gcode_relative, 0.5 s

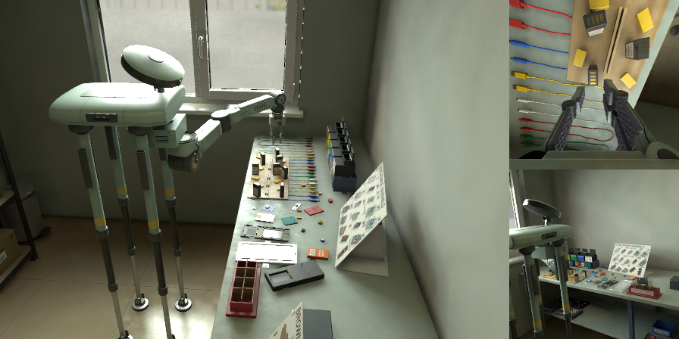R 624 560 891, 0 -1 -100, -98 -18 0, 31. Base. Camera 639 -1603 1809, -6 89 -46, 100 6 0

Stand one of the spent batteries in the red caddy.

G91 G1 X0.0 Y1.0 Z-5.8
